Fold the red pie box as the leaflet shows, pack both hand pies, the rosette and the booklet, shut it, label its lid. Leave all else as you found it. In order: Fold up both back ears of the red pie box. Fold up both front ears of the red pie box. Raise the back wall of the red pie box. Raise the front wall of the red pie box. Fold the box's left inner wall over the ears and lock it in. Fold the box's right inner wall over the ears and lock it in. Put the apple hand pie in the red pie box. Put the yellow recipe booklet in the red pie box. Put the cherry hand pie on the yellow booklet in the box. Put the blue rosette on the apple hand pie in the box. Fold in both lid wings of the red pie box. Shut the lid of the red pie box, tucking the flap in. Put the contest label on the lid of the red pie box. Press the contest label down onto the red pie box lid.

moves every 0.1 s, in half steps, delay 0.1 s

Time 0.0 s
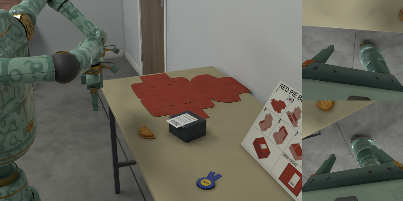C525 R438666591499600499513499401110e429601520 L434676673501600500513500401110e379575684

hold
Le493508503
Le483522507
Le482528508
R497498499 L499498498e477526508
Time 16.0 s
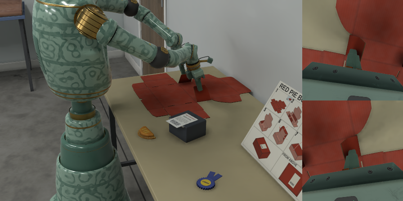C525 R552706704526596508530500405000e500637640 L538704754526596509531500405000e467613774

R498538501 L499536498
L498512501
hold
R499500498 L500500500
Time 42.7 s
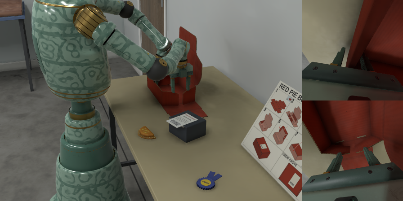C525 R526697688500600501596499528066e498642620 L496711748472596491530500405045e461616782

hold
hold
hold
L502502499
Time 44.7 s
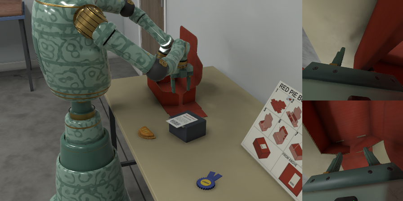C525 R526698687501600501596499528065e498642620 L496708756466594495528505404046e461615782

L497518514
L497524514
L497526514
L496528515
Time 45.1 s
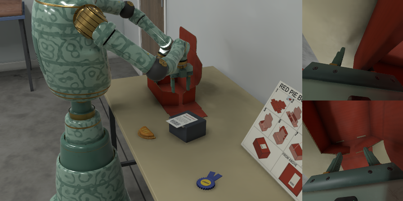C525 R526697688501600501596499528065e498642620 L496711756466594494528504404046e461616781

L496532515
L494534516
L493536514
L491536515
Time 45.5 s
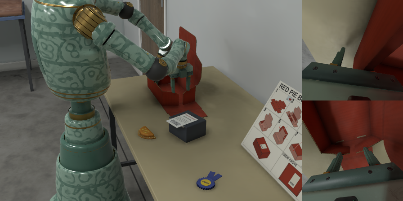C525 R526697687501600501596499528065e498642621 L497712756470595494527503404045e461617781

L490536513
hold
hold
hold
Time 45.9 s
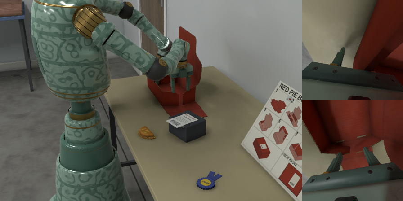C525 R526697687501600501596499528065e498642621 L497713756473596495527503404045e460618782

L487528510
L491506495496500517500
L496484480491500515500
L497482477492500512500
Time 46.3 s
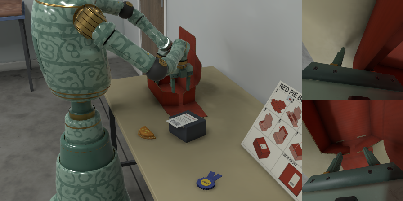C525 R526698687501600501596499528065e498643621 L497712755471596493528501404045e460617782

hold
L501500497
hold
hold
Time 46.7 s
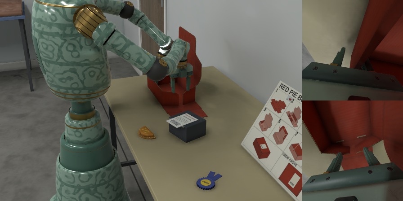C525 R526698687501600501596499528065e498642620 L497710753468594491527500404045e461617782

R497520503 L501522493
R497514508 L502538488500500500495
R492512521 L501532491
R489510535501500502494 L494526492
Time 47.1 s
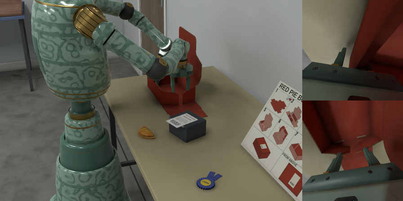C525 R526697688501600500596499528066e498642621 L497713752471595491528500404040e461618781

R486510534
R492504523499502503500
R497480497499514503500
R501460471501528502496e509494470
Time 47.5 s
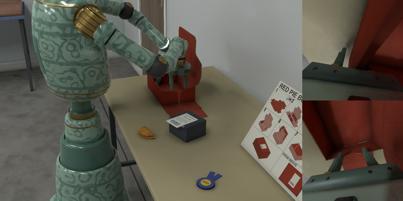C525 R524697694500600499597500526059e498642626 L498713752474596490529498404040e460618782

R504468448498548501500 L489522494
R503492436497566503489
R503504431497574503500
R503506431497574503490
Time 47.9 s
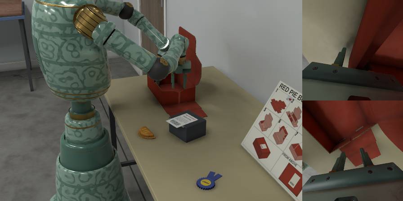C525 R524692682499600499599501487044e500641617 L498713752474596490529498404040e460618782

R501504432497574503500
R502504434497574503489
R504506433497574503500
R504506433497574503490
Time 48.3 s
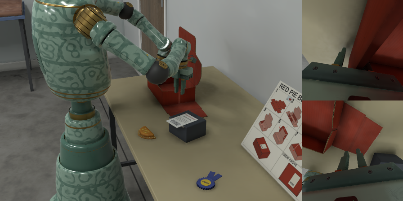C525 R523692668496600498577502436023e499639603 L498713752474596490529498404040e460618782

R504508433497570503500e484494444
R505516435497564503493e480498448 Le517516469
R508538438497548503500
R513560440498530501495
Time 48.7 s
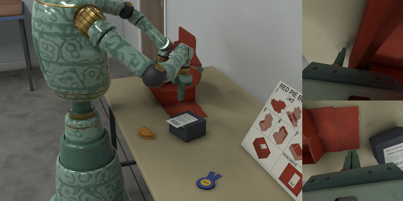C525 R524695653494600498536501407002e495638591 L498713752474596490529498404040e460618782

R515580448498514501500
R514588461
R508574479
R504554494
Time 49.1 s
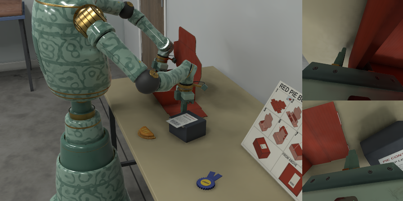C525 R526711643492600498527500404000e489642587 L498713752474596490529498404040e460617782

R503536501
R503526501
R503516501
R502514499500500500500
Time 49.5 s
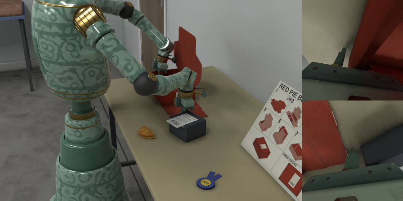C525 R526717643493600498527500404000e488644588 L498713752474596490529498404040e461617782

hold
hold
R498508510
R495504519
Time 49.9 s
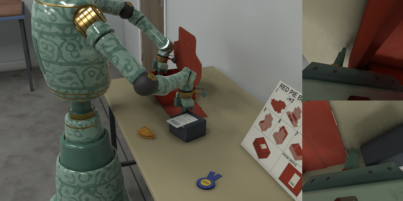C525 R526717643494600498527500404000e487644588 L498713752474596490529498404040e461617782

R494504522
R497502514
R498492510
R498478512
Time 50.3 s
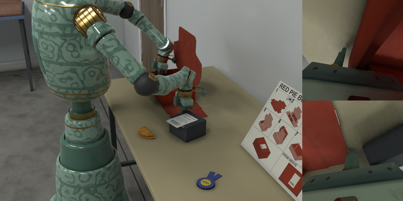C525 R525717645494600497527499404000e488645589 L498713752474596490529498404040e460617782

R496462517
R494454522
R493454529
R493458534
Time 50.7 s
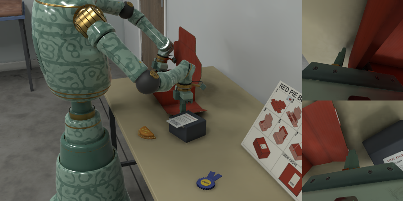C525 R525709646494600497527499404000e489642588 L498713752474596490529498404040e460617782

R491462541
R489466546
R487472551
R490480543504500500500
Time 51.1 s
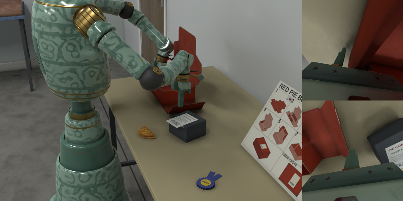C525 R523700653493600497527499404000e493640590 L498713752474596490529498404040e460617782

R504492494506500493500
R520502441505500487500
R523532431504500489500
R518560451
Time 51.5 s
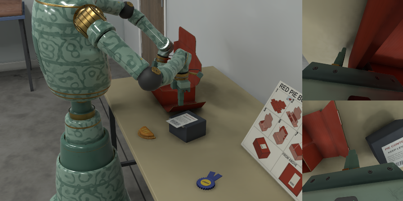C525 R524699648499600500527500404000e492639587 L498713752474596490529498404040e460617782

R509580476
R505582496e477536518
R499550509
R497510519
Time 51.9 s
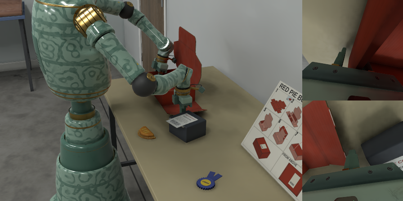C525 R525715644500600500527500404000e486644585 L498713752474596490529498404040e460617782

R496482521
R497472519498500501500
R496464521498500505500
R496458526498500510500
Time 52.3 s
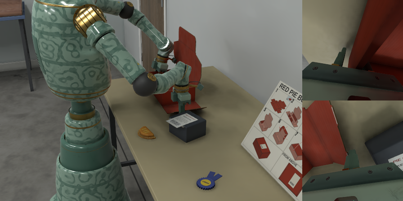C525 R524711648500600500527500404000e487644587 L498713752474596490529498404040e460617782

R495456528498500512500
R494456531497500512500
R493452534496500515500
R493448535496502517510
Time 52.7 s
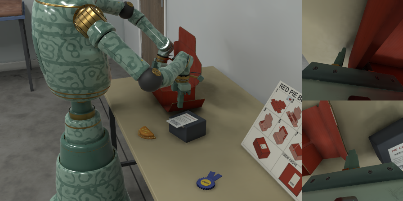C525 R523701654492600497528500404000e492641591 L498713752474596490529498404040e460617782

R492450538496502517500
R490452543496500517514
R487454551496500515500
R488456558497500512520
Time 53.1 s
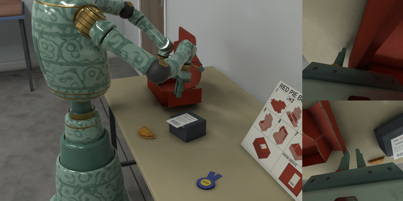C525 R520690662480598495527500404020e499636598 L498713752474596490529498404040e460617782

R487464562497500512500
R486474563497500512520
R482490571498500512500e511498567
R480504576499500509520e501508574
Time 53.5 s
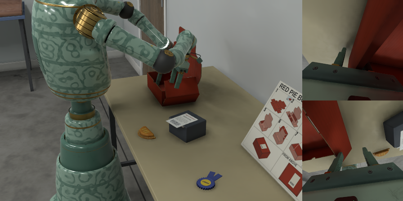C525 R517683675472596492527500404060e505631610 L498713752474596490529498404040e460617782

R480518576499500507500e494512577
R483528568498500505500
R490522541
R497510514
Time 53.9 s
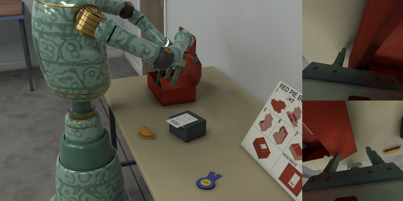C525 R513687690467594491527500404080e505633626 L498713752474596490529498404040e461617782

hold
hold
R501522506
R497538512
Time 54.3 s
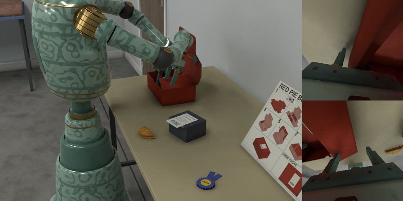C525 R512687691468594491527500404080e504633628 L498713752474596490529498404040e460617782

R498544510
R499542507
R499536509
R499528513498498501475
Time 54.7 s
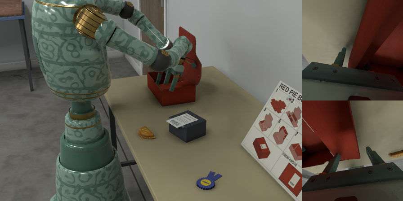C525 R511696693467594491527500404080e501637631 L498713752474596490529498404040e461617782

R499530509
R503540497500500500479
R504546494
R501552497
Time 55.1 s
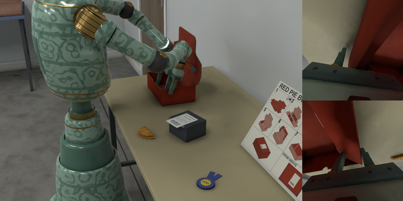C525 R511702693467594491527500404047e499639634 L498713752474596490529498404040e461617782

R503548497
R504544494500500500500
R507526486493500499500
R508508479488500497497
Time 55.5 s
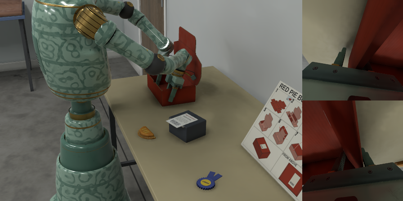C525 R511711693467594490527499404047e496643636 L498713752474596490530498404040e460617782

R510498474
R514496468
R515496463
R513498464496500500500
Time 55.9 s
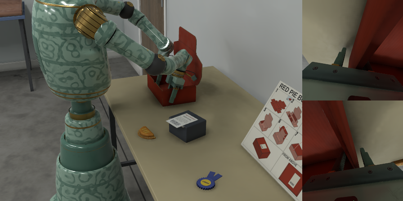C525 R512711689468594487527496404046e497643634 L498713752474596491529498404040e461617782

R513498464
R512500467
R512502471 L486522502498502516500
R509506475
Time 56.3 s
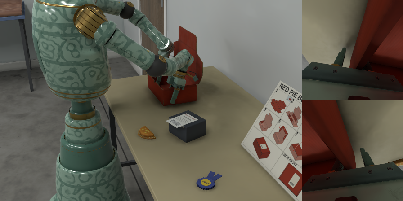C525 R514710686468594488527497404047e498643630 L498713751474596491528499404040e461617781

R508514477
R508520479
R507522480
R507524482
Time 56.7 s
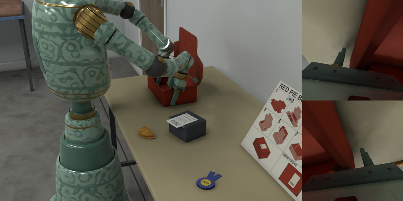C525 R514712685469594488527497404046e497643630 L498713751474596491528499404040e461617781

R506532482 L487522501
R506536482 L487522501
R504538483
R501540482
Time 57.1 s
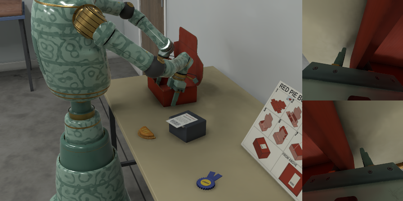C525 R514713685472595489528497404044e497644630 L498713751473596491528499404040e462617780

R499538483
R497536484
R496536485
R496536485
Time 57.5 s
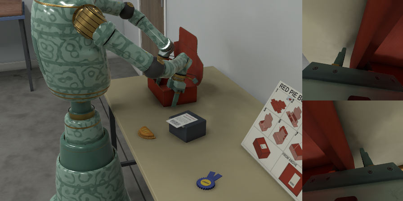C525 R515714685475596489528496404044e496644630 L498713751473596491528499404040e462618780

hold
R494532487
R488508503495502519500
R484486518501502522500
